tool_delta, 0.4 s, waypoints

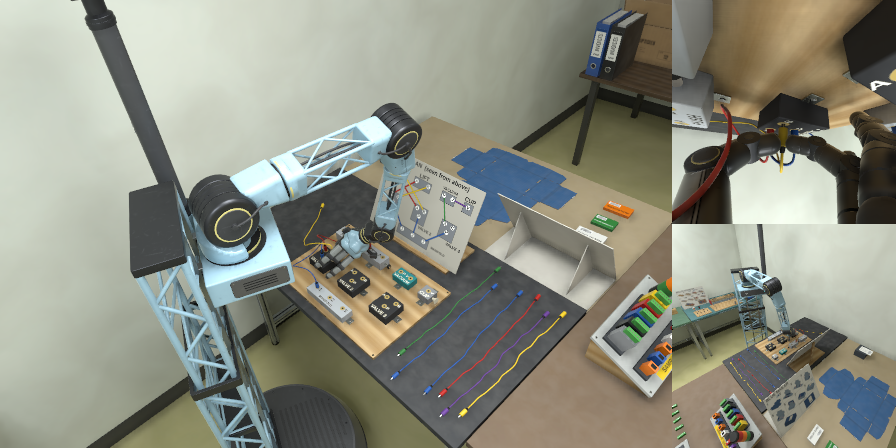R -158 1323 1353, -71 64 28, -36 1 -93, 5, tips 0 -16 158, 30 94 177, 0 12 161, -30 95 176. Camera 1393, -7 66 75, 99 11 0

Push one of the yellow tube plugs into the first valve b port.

R505500504500500500495t500513493i500500500m500479486r500499500
